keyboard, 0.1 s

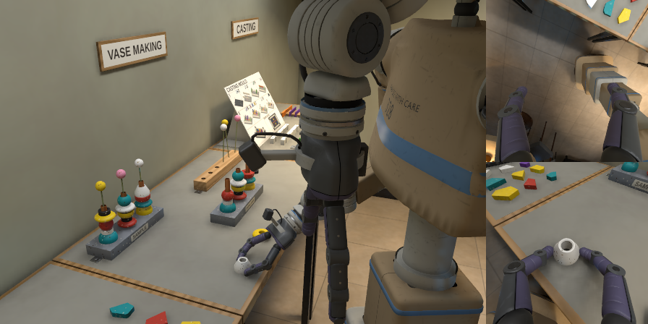R 1 628 868, -77 57 -27, -33 0 94, 39, tips 0 -29 146, 0 27 146. L 83 270 378, 0 100 0, -3 0 100, 126, tips 0 75 146, 0 -74 147. Base. Camera 640, 0 38 93, 100 1 0

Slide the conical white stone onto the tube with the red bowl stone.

R> r2 w1 x16
